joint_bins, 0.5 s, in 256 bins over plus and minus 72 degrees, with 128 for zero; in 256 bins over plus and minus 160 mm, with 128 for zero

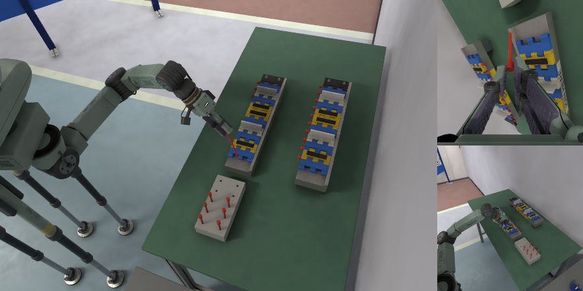R joints -66 92 58 105 93 83 93, 798 82 185, 61 -22 -76, -54 59 -60, 10. Torso joints 587. Base. Camera 874 -586 1035, -9 58 -81, 100 3 -9

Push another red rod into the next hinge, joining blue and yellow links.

108 103 123 129 133 117 79 16 129 128 128 128
